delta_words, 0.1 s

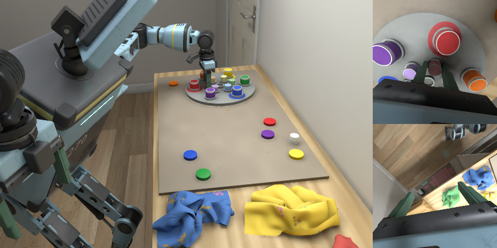R -254 359 366, 0 100 0, 32 0 95, 110. L 62 635 1370, 0 100 0, -20 0 98, 35. Base. Camera 1484, -3 53 85, 100 6 0

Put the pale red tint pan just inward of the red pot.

R right 0 L up 1 tipaway 0 open 7 B500500500
